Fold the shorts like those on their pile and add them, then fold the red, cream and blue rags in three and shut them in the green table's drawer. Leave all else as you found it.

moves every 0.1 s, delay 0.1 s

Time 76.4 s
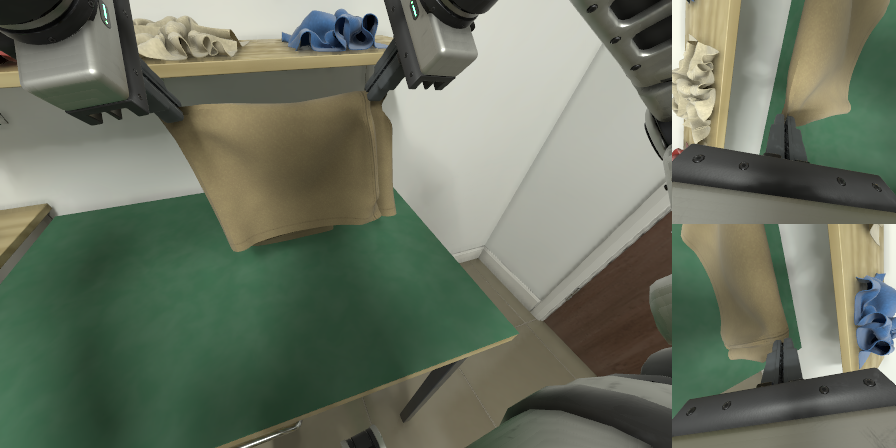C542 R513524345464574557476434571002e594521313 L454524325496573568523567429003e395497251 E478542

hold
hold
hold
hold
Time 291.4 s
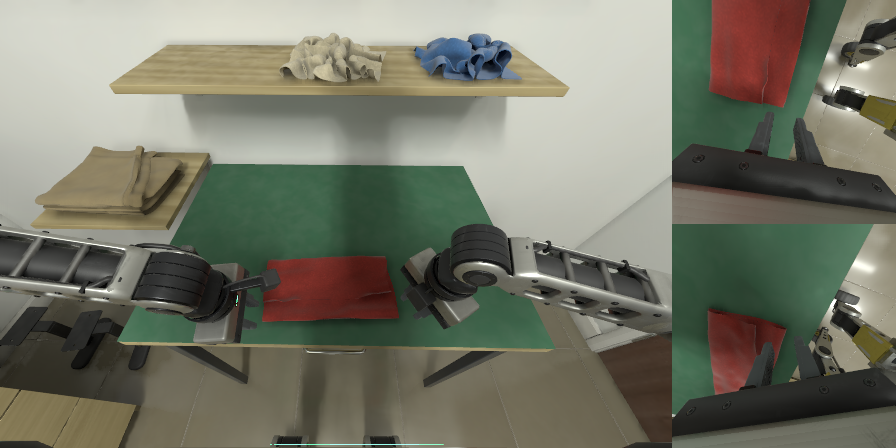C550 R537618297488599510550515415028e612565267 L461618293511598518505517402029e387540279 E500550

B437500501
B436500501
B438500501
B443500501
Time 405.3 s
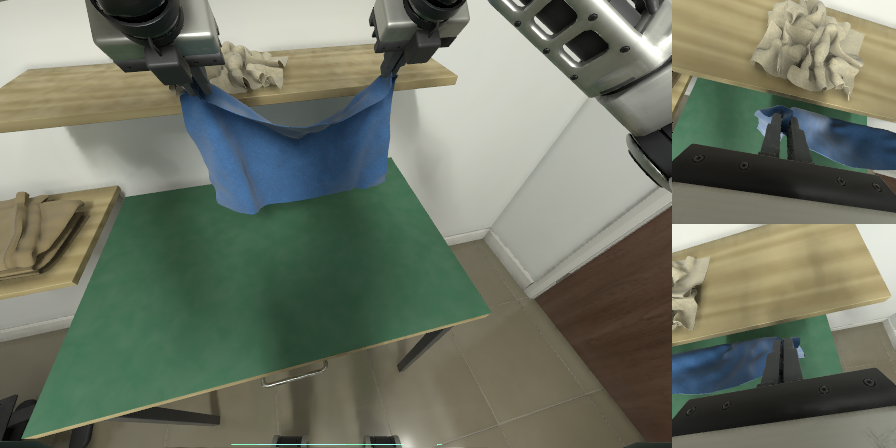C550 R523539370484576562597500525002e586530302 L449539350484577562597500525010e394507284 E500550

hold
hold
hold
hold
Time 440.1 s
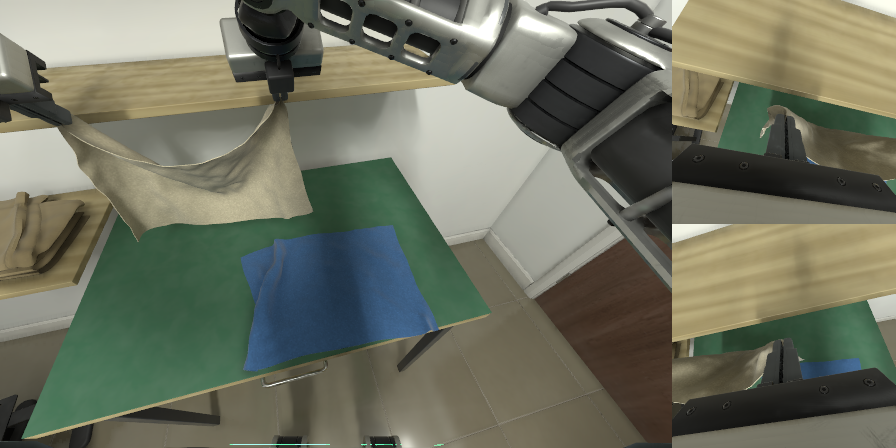C550 R477544358484576563597500525002e554522308 L400544338484577562597500525002e372524246 E500550

hold
hold
hold
hold
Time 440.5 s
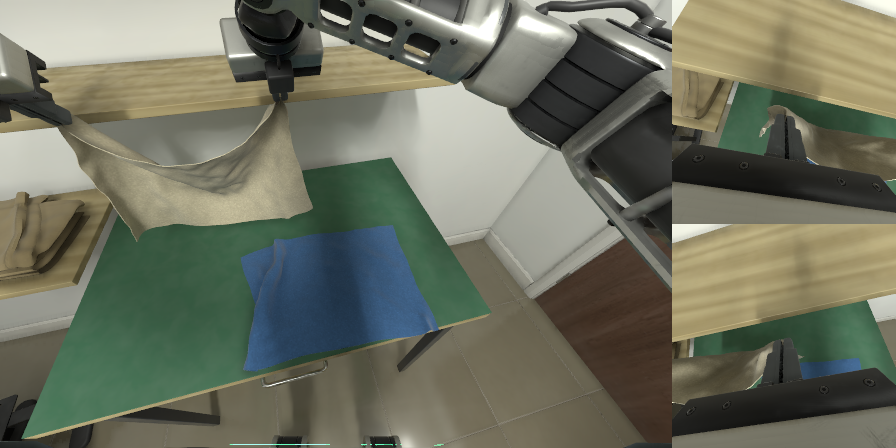C550 R477544358484576563597500525002e554522308 L400544338484577562597500525002e372524246 E500550

hold
hold
hold
hold
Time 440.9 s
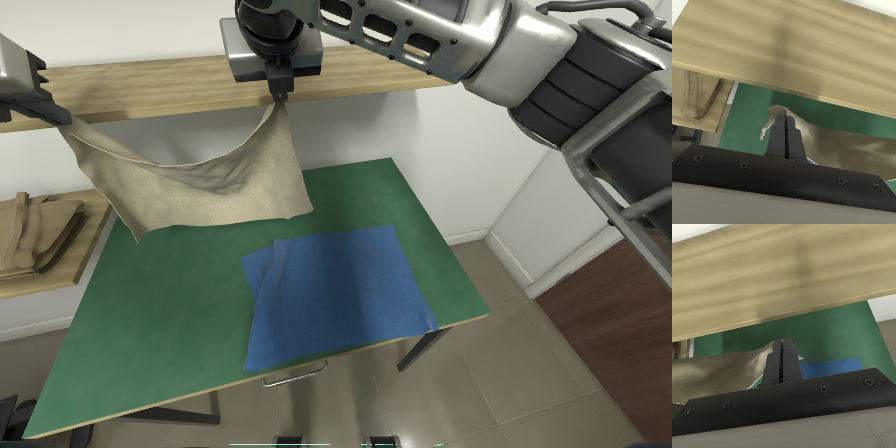C550 R477544358484576563597500525002e554522308 L400544338484577562597500525002e372524246 E500550

hold
hold
hold
hold
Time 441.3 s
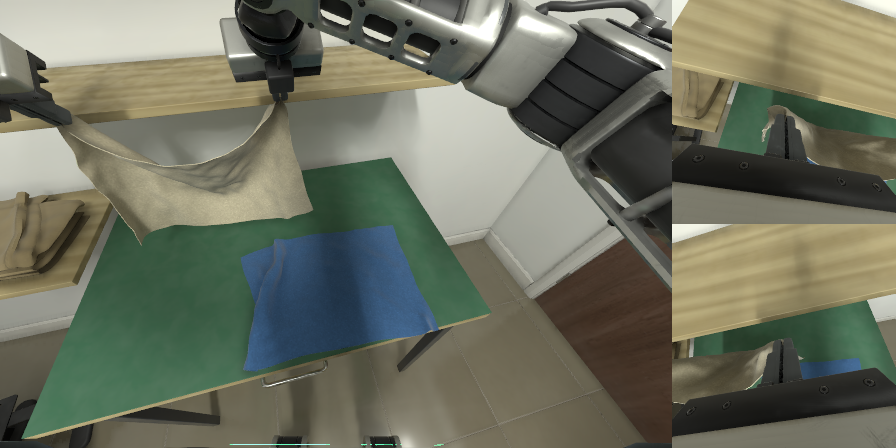C550 R477544358484576563597500525002e554522308 L400544338484577562597500525002e372524246 E500550

hold
R501504500 L497503499
R503508501499500500500 L493507499499500500500
R506513503 L489513499
R507517504498500499500 L486518499498500499500
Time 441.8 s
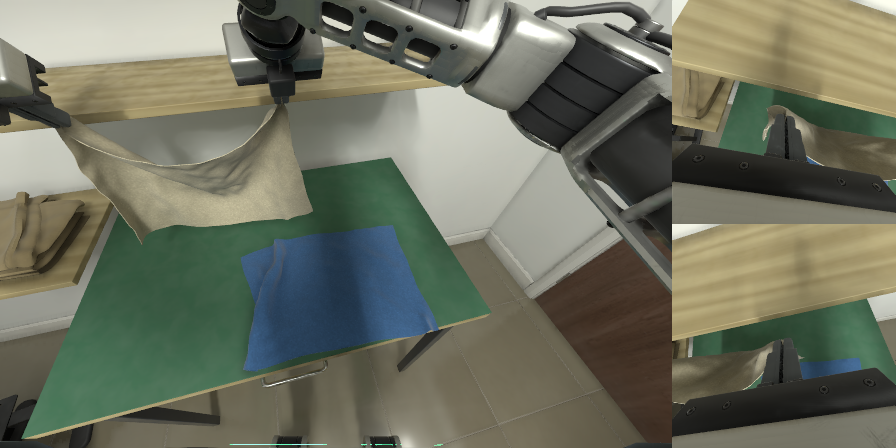C550 R478546358484577562597500525002e554523308 L399546338484577562597500525002e372524245 E500550

R508519504 L485520498
R508519504498501499500 L485519498
R507515503 L488514498499500500500
R505510502499500500500 L492510498
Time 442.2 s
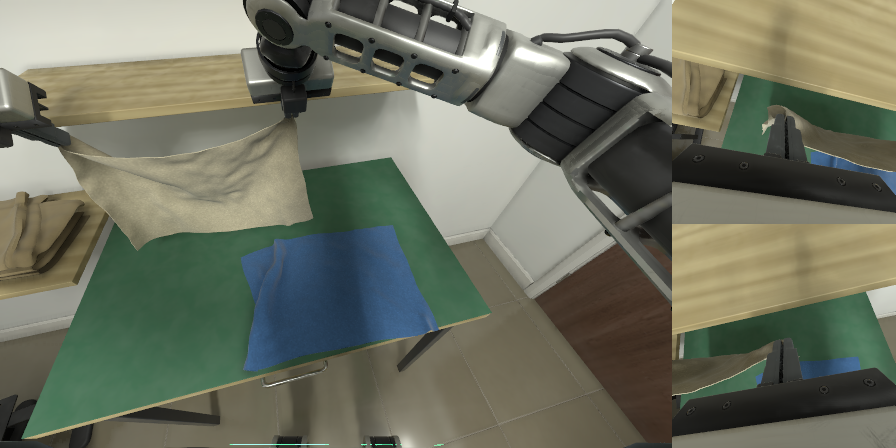C550 R481553360485578560597500525002e557527308 L393554338485578560597500524002e371526241 E500550

R502505501 L496505499
hold
hold
hold
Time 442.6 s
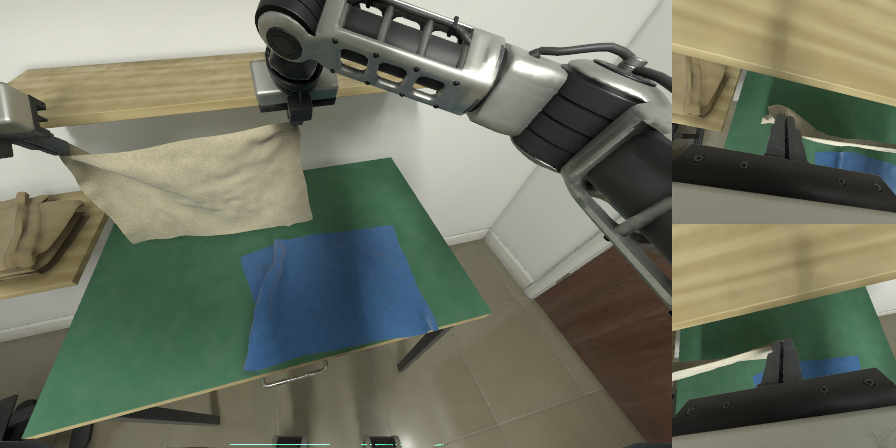C550 R482556360485579560597500525002e558529308 L391556337485579560597500524002e371527239 E500550

hold
hold
L500499501
hold
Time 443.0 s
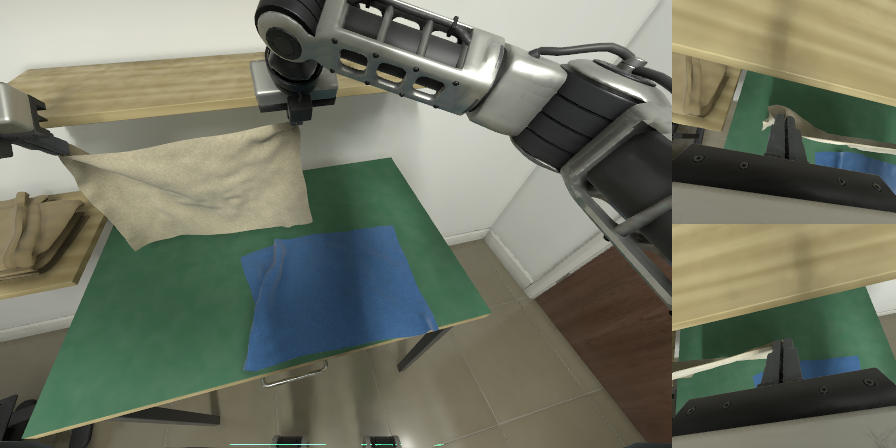C550 R482556360485579560597500525002e558529308 L391556337485579560597500525002e371527239 E500550

hold
hold
hold
hold
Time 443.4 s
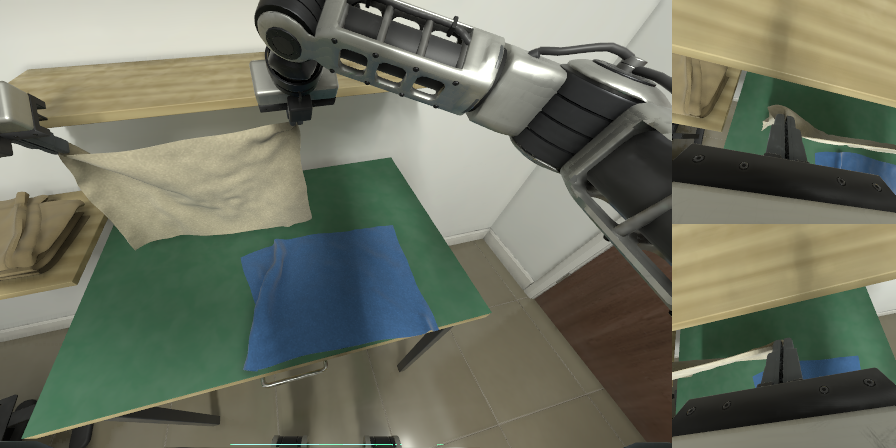C550 R482556360485579560597500525002e558529308 L391556337485579560597500525002e371527240 E500550

hold
hold
hold
hold
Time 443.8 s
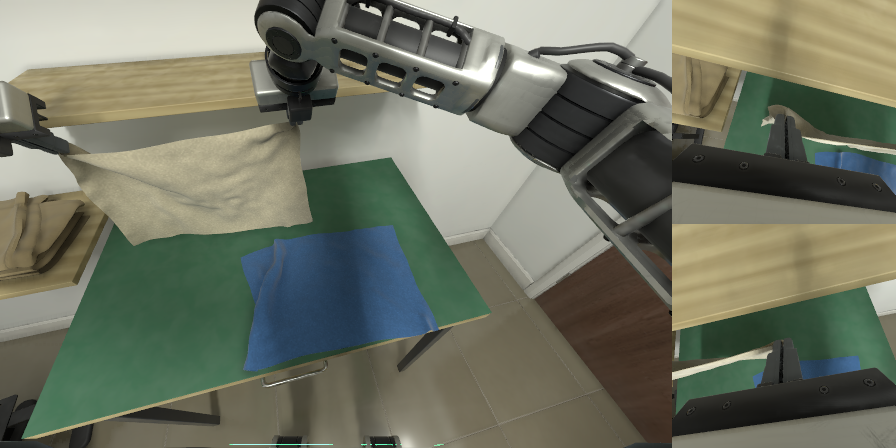C550 R482556360485579560597500525002e558529308 L391556337485579560597500525002e371527240 E500550

hold
hold
hold
hold
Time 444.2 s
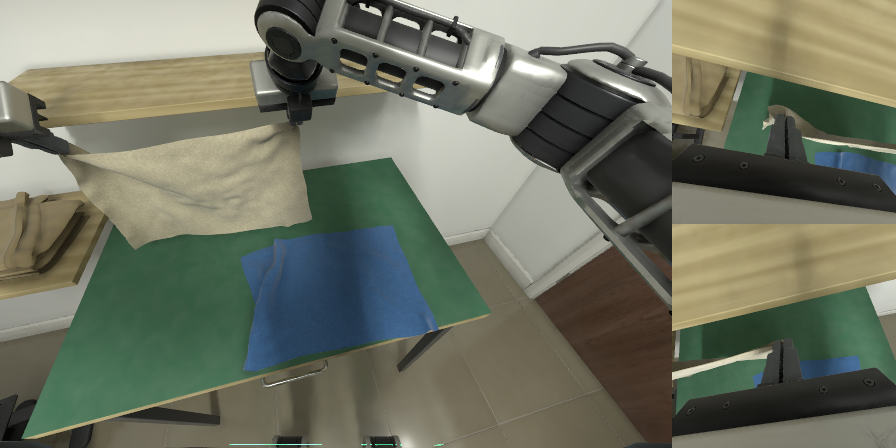C550 R482556360485579560597500525002e558529308 L391556337485579560597500525002e371527240 E500550

hold
hold
hold
hold
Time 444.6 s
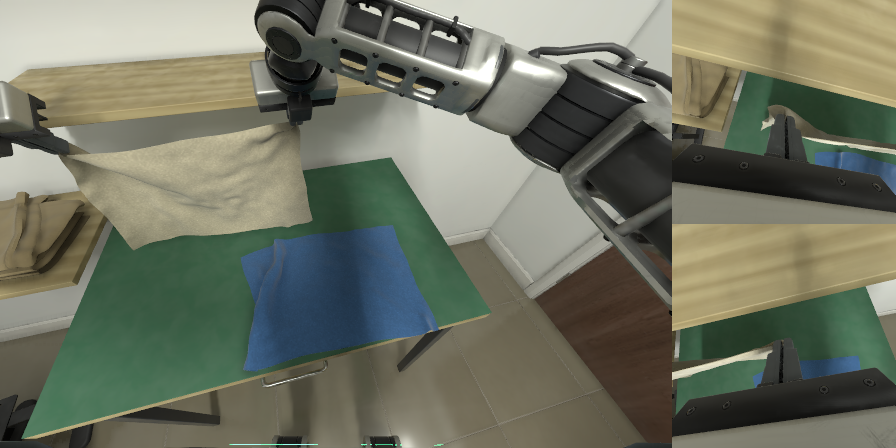C550 R482556360485579560597500525002e558529308 L391556337485579560597500525002e371527240 E500550

hold
hold
hold
hold
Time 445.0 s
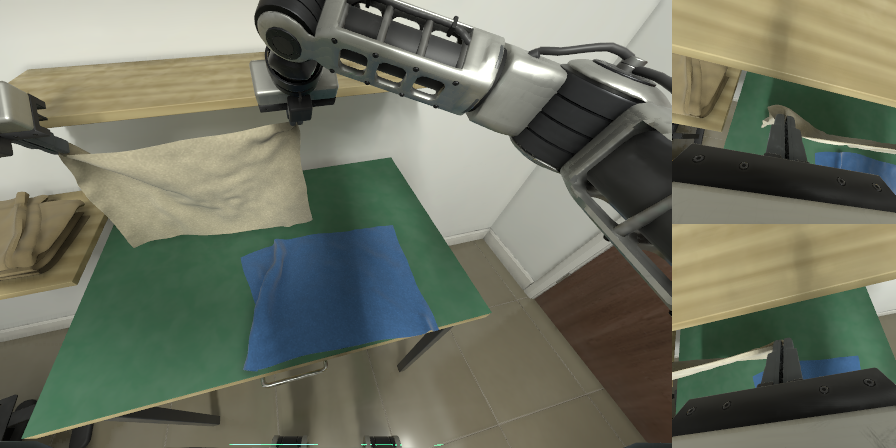C550 R482556360485579560597500525002e558529308 L391556337485579560597500525002e371527240 E500550

hold
R500502499 L501504499499500500500
R501506498499500499500 L501510498
R502511496498500499500 L502517496499500500500
R502515494498500499500 L502522494498500499500
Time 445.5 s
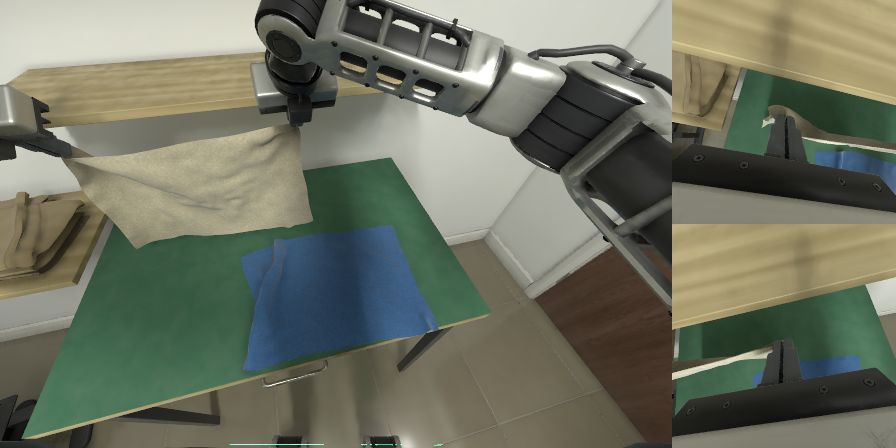C550 R482557360485579559597500525002e558529308 L391558337485579559597500525002e371527239 E500550

R502517491498500499500 L503524491497500499500
R503518489497500499500 L504524489496500499500
R504518486495500499500 L504522485495500499500
R505518483493500498500e506506499 L504520482494500498500
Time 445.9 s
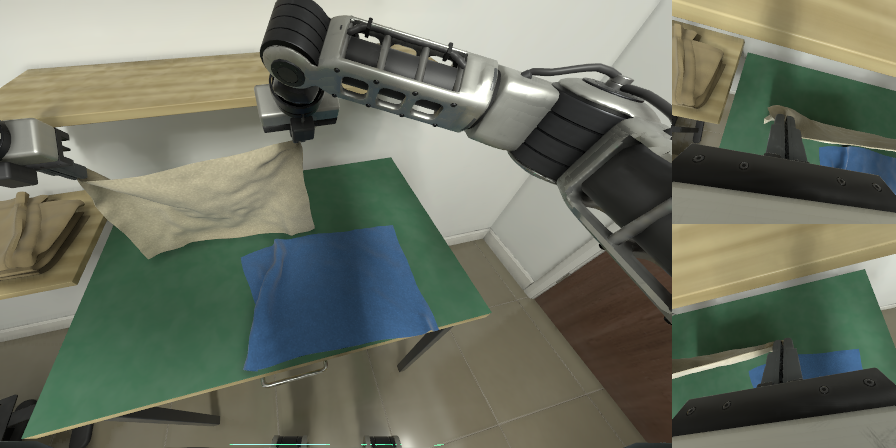C550 R483564356486581556597500525002e560533308 L392568334486582556597500525002e371528237 E500550

R505518479493500498500e506506499 L505518479493500498500
R506517476493500498500e506506499 L506518476493500499500
R507517474493500498500 L507517474493500499500
R507517473493501498500 L507516473493500498500
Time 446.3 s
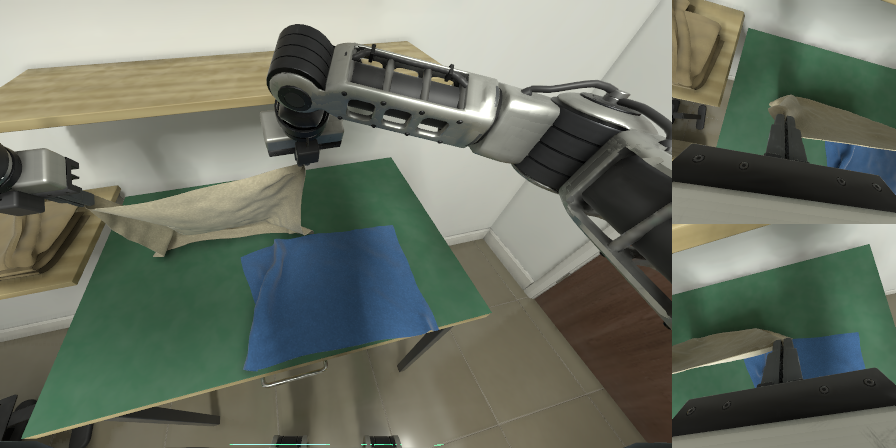C550 R485572348488587548597500525002e562536308 L394576325488587548597500525002e371529233 E500550

R507517473493501498500e502505499 L507516473493500498500e501506485
R506517473493500498500e506509498 L506516473494500498500
R507517473493500499500e507513497 L506516473494500498500
R507518473493500499500e506512497 L507517473493500498500
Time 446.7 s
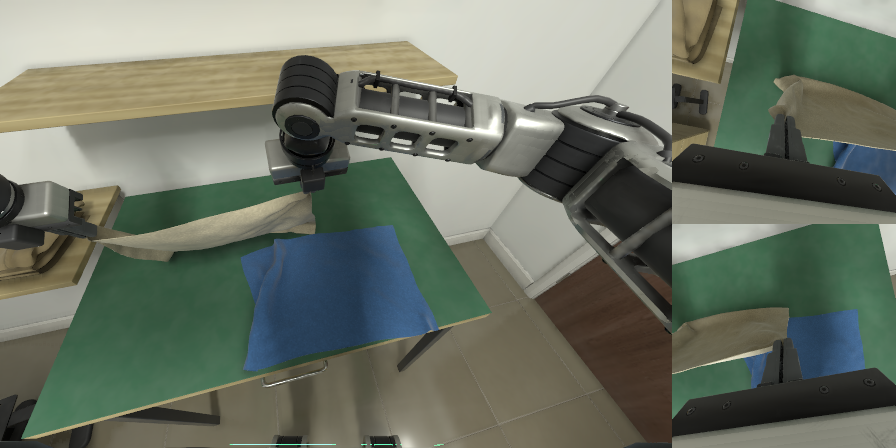C550 R488579336491591540597499524002e564539307 L397582313490591540597500525002e371531227 E500550

R506518475493500498500 L507518475492500499500
R506519477492500498500 L506519476492500498500
R506520477492500498500 L505520477492500498500
R506520477492500498500 L506520477492500498500
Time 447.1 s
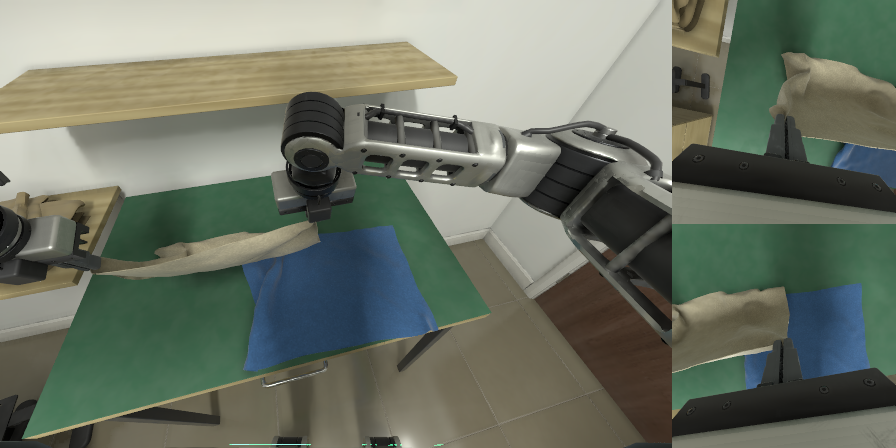C550 R491587326493595530597500524002e567545306 L400590302492595530597500525002e372531222 E500550

R506520477492500498500 L506520477492500498500
R506519478492500498500 L506520477492500498500
R505520477492500498500 L506520477492500498500
R505521478492500498500 L506521477492500498500
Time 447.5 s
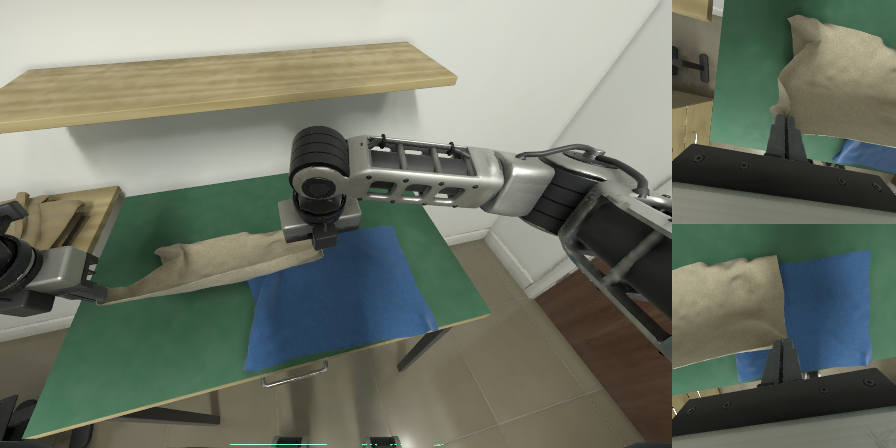C550 R494595316495598519597500524002e568550304 L403599293495598519597500525002e372530220 E500550

R505521479492500498500 L505521478492500498500e501502500
R505521479492500498500 L505521479492500498500
R505521479492500498500 L505520481492500498500
R505521480492500498500 L505520481492500498500
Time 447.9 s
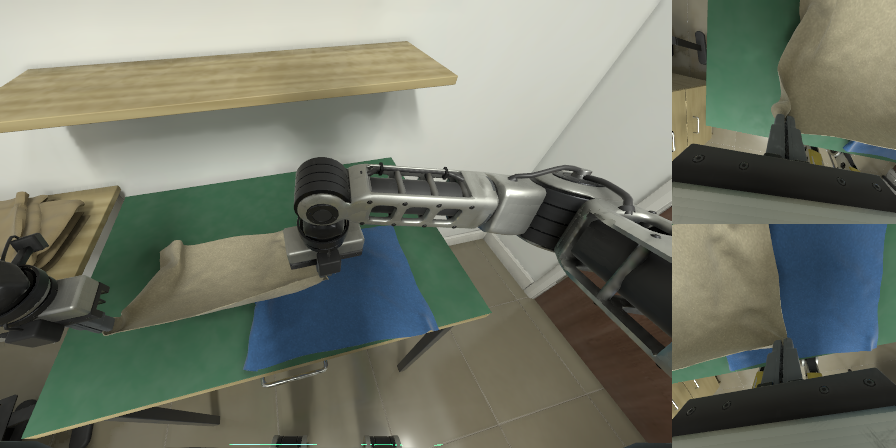C550 R496604307498600507597500524002e569556302 L405608283498600507597500525002e372530220 E500550

R505522481492500498500 L504520482492500498500
R505522482493500498500e502510495 L504520483493500498500
R505523482493500498500e502509495 L505520484493500498500
R505523482493500498500 L504519484493500498500
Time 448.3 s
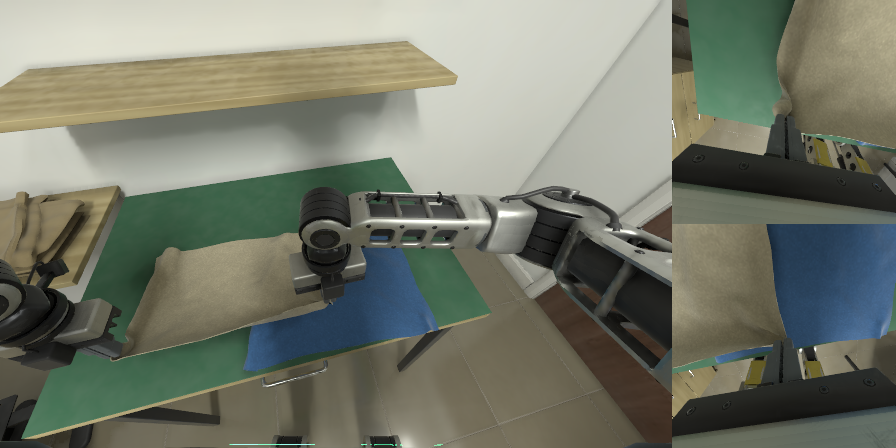C550 R498613298501600496597500524002e569561300 L407616276501600496597500525002e371530223 E500550

R504523482493500498500 L503519485493500499500
R504523483494500499500 L503520486494500499500
R504523484494500499500 L503519487494500498500
R504521486495500499500 L503516489495500498500
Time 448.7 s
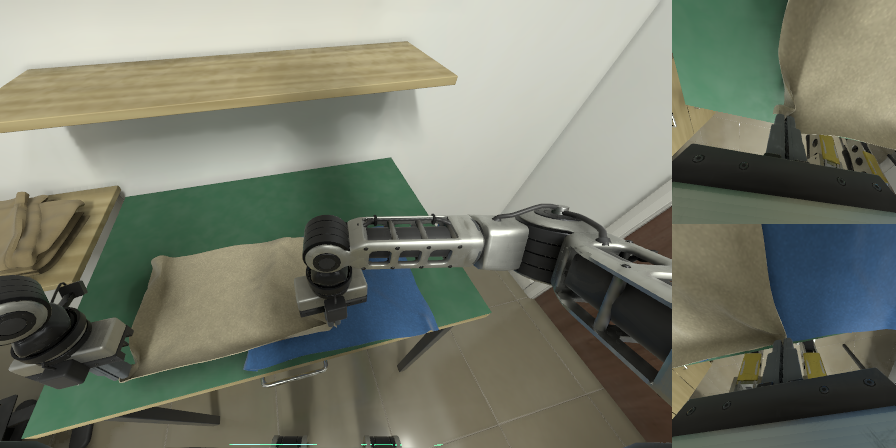C550 R500623291504599486597500524002e570566297 L408625269503599486597500525002e371530229 E500550

R502515490496500499500 L503512492496500499500
R502510494497500499500 L501508495497500500500
R501505497 L501504497
hold
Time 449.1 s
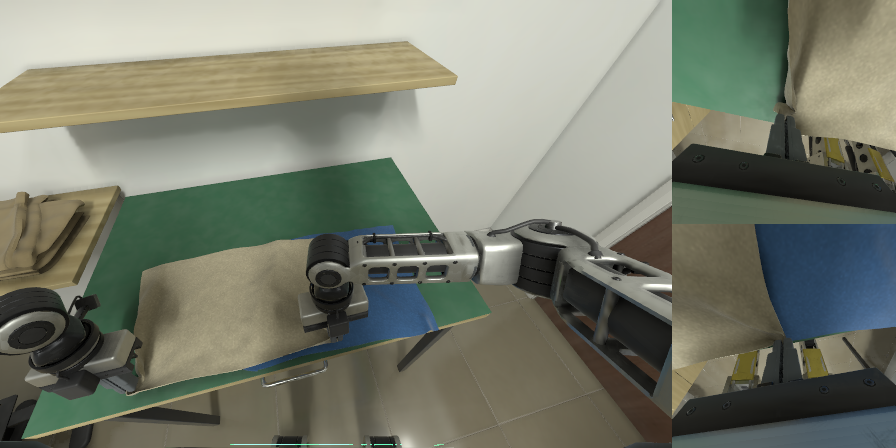C550 R501630286505598480597500524002e570570294 L410630266505598480597500525002e371531234 E500550

L500500500
R500500500
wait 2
R499504502 L500504498
R500507505501500501520 L500507496501500499524
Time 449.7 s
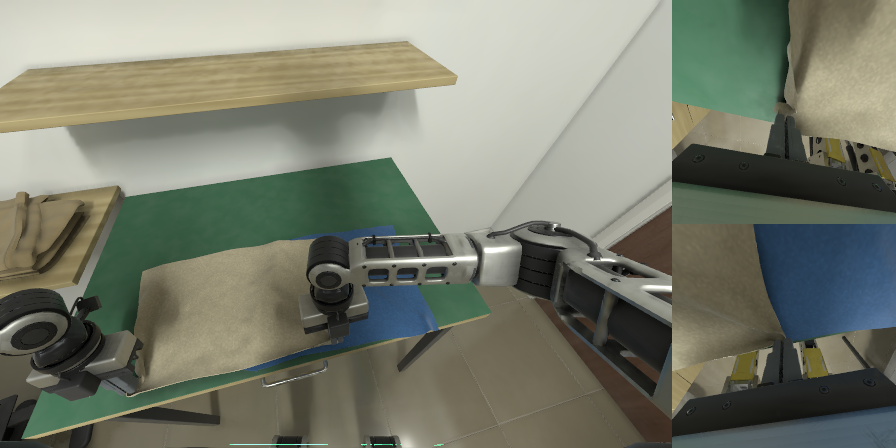C550 R501631286505598479597500524002e570570294 L410631265505598479597500525002e371531234 E500550

R504506505 L497506496
R509503504500500500513 L493503497500500500514
R512500503 L490500497
R514498504 L487498497
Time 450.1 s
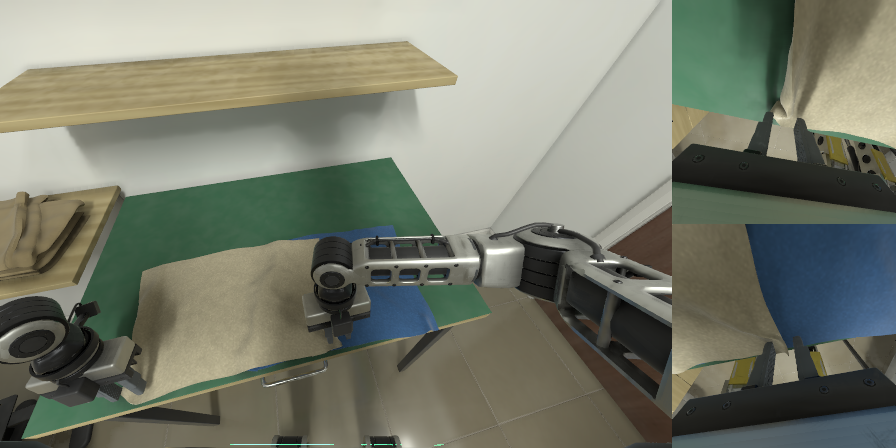C550 R503633288505598480597500524025e572570294 L408633264506598480597500525030e371531233 E500550

R515496504 L482497496
R516495504 L480495495
R512489502 L485489495
R506482500500500500503 L493482497
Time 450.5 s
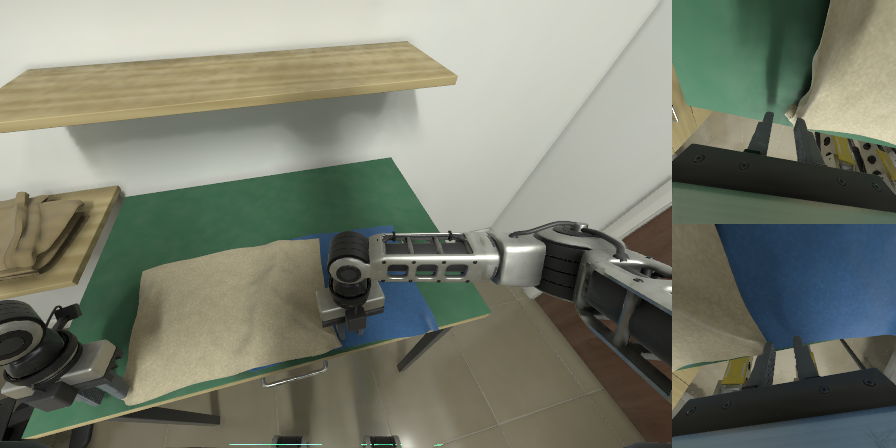C550 R509632289505598480597500524025e578569293 L401632262506598480597500525030e371530227 E500550

R503479499 L497479498
R503479499500500500504 L496479498
R503479499 L496479498
R503481499e502488506 L497481497
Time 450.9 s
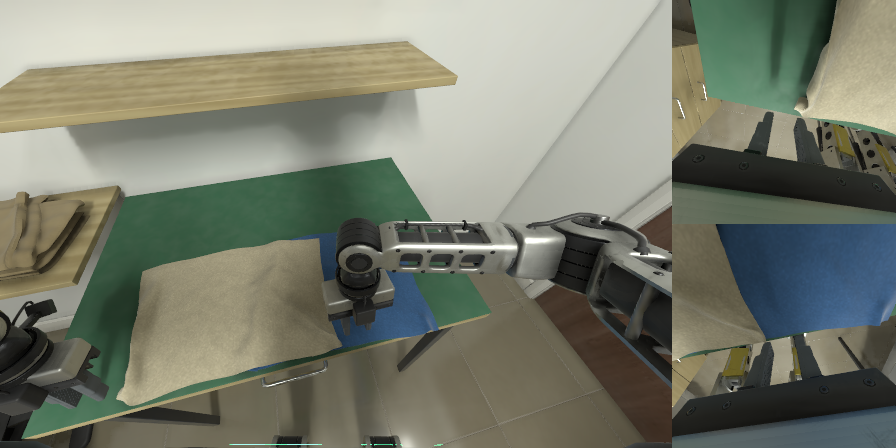C550 R511623289504598480597501524030e580565294 L399623261505598480597500525030e372527218 E500550

R502488500e501492504 L498488498
hold
hold
hold
